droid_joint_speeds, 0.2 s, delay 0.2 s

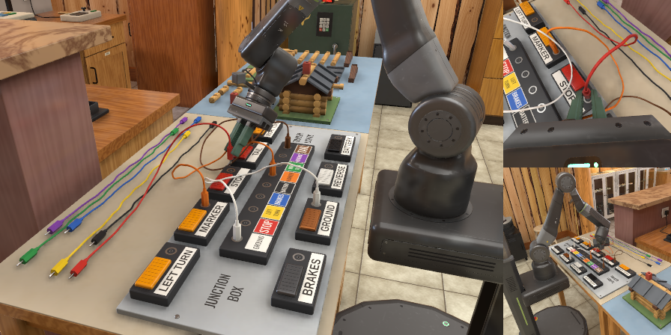R joints 16 38 99 56 49 -117, 502 -21 85, 32 56 -77, 87 -50 0, 13. Torso joints 369. Base. Camera 181 868 532, 26 -85 -46, -95 -30 0

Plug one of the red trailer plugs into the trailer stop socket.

[0.01, 0.09, 0.00, 0.06, -0.04, -0.11, 1.00, 0.000, 0.000, 0.000, 0.00]
